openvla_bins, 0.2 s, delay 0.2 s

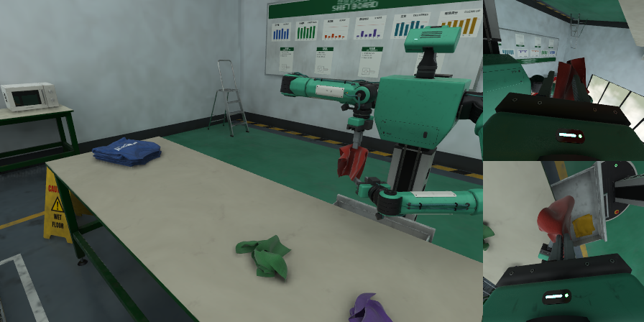R 477 -64 1146, 0 93 38, 80 -22 55, 3. L 498 79 1147, -5 -32 95, -100 2 -4, 37. Base. Camera 1459, 0 -93 -37

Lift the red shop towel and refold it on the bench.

126 129 127 128 103 118 0 125 128 129 129 134 130 79 128 128 128
